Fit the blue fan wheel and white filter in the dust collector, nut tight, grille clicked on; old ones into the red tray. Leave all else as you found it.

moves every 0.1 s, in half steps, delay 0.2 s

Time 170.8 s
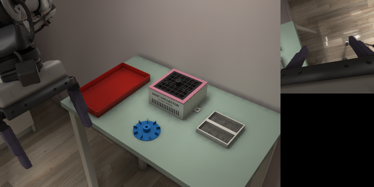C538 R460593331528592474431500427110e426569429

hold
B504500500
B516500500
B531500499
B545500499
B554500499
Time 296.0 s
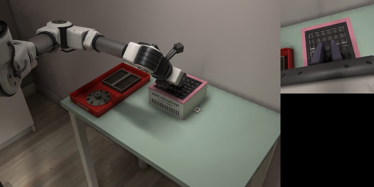C538 R526651454545574550575500434021e424610474

hold
hold
R500494500500500500518
hold
hold
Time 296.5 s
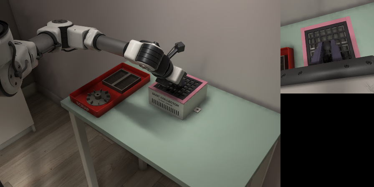C538 R526651454544575549575500434021e424609475

hold
R500496500
hold
hold
hold
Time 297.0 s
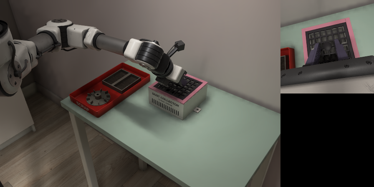C538 R526650454544575549575500434039e424609475

hold
hold
hold
R499502497
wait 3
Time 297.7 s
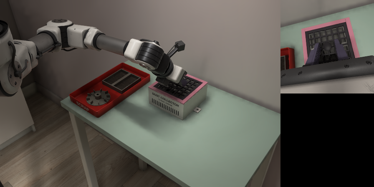C538 R526650454544575549575500434039e424609475

R499492497
R494480494
R488460486
R481442479500500500532
R475426471
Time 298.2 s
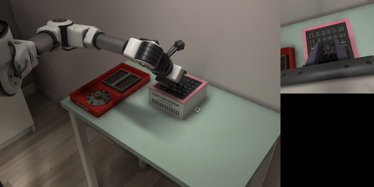C538 R525647453544575549575500434039e424607475

R471418464e506434506
R471424464e504426508
R475436471e503430505
R483456480500500500500e500442500
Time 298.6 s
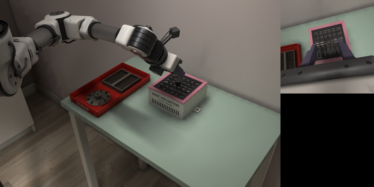C538 R519631446544575549575500433070e425595476

R491470489e501456498
R495488494e501480498
hold
hold
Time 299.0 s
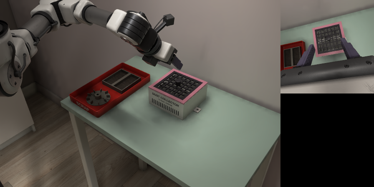C538 R516623442544575549575500433071e425587476

hold
hold
hold
hold
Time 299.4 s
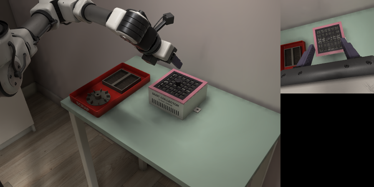C538 R516623442544575549575500434071e425586476

hold
hold
hold
hold
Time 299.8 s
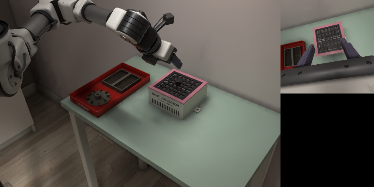C538 R516623443544575549575500434071e425587476

done
